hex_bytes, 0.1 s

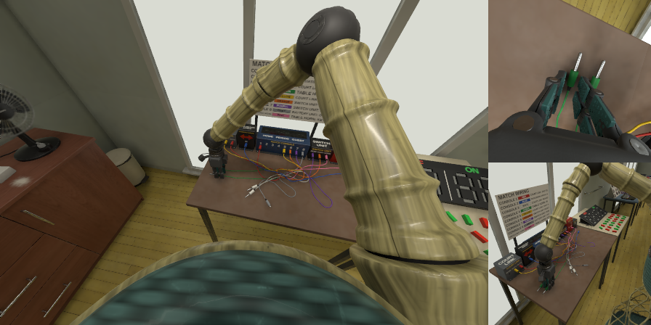R -127 671 534, 1 100 -1, 14 1 99, 25. Base. Camera 697, 0 74 67, 100 0 0

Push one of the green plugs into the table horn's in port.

80180282B800800800C7B800800800
